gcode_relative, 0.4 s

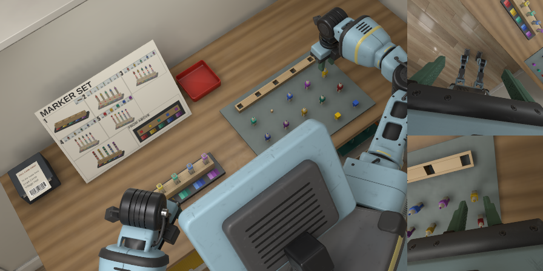R 316 -744 76, 1 0 -100, -49 -87 0, 32. L 423 54 423, 0 0 -100, 0 -100 0, 110. Base. Camera 92 228 1481, 30 -36 -88, -89 -43 -13

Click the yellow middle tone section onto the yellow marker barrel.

T1 G91 G1 X-0.5 Y1.3 Z-22.1 A0.0 B0.0 C0.0 S32.1
